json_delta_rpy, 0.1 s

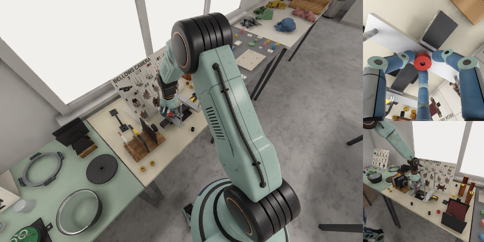R 521 -3 85, 1 0 -100, 92 39 0, 33, tips 0 -25 147, 21 12 146, -22 12 147. Base. Camera 33 177 771, 50 -26 -83, -46 -89 0

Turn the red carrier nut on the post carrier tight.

{"arm": {"rotation": {"roll": 0.0, "pitch": 0.0, "yaw": 10.4}, "grip": 0.24}}
